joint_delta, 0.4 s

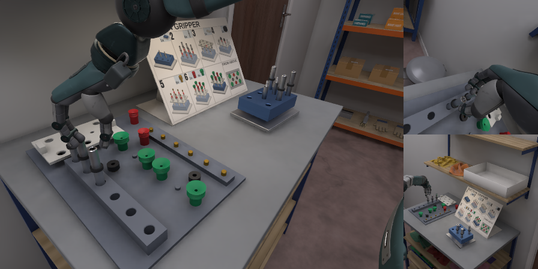R joints -36 30 82 31 0, 584 400 135, 0 0 -100, 81 59 0, 33, tips 15 23 124, 24 71 125, 6 71 125. Torso joints 480. Base. Camera 224 507 365, 57 -62 -54, -71 -70 5

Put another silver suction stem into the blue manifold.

R500505512483500489t500506500i499495500m500495500 B500500500
